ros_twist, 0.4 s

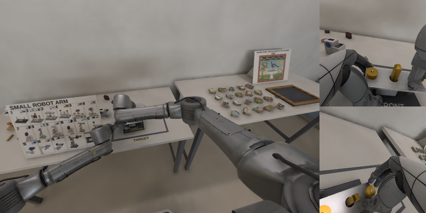R 685 9 74, 0 0 -100, 66 -75 0, 38, tips 14 24 134, 26 78 135, 7 78 135, -11 43 69. L 681 101 30, 27 -62 -73, -94 -34 -5, 55, tips 13 -18 134, 25 -90 135, 7 -89 135, -11 -44 70. Base. Camera 136 -16 637, 74 -15 -66, -20 -98 0

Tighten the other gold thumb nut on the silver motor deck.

right_twist: {linear: {x: 0.000, y: 0.000, z: 0.000}, angular: {x: 0.00, y: 0.00, z: 0.00}}
right_gripper: {position: 0.028}
right_thumb: {thumb_x: 0.001, thumb_y: 0.028, thumb_z: -0.006}
right_index: {index_x: -0.002, index_y: -0.013, index_z: -0.001}
right_middle: {middle_x: 0.000, middle_y: -0.014, middle_z: -0.003}
right_ring: {ring_x: 0.000, ring_y: 0.000, ring_z: 0.004}
left_twist: {linear: {x: 0.000, y: 0.000, z: 0.000}, angular: {x: 0.00, y: 0.00, z: 0.00}}
left_gripper: {position: 0.062}
left_thumb: {thumb_x: 0.000, thumb_y: 0.000, thumb_z: 0.000}
left_index: {index_x: 0.000, index_y: 0.000, index_z: 0.000}
left_middle: {middle_x: 0.000, middle_y: 0.000, middle_z: 0.000}
left_ring: {ring_x: 0.000, ring_y: 0.000, ring_z: 0.000}
cmd_vel: {linear: {x: 0.000, y: 0.000}, angular: {z: 0.000}}
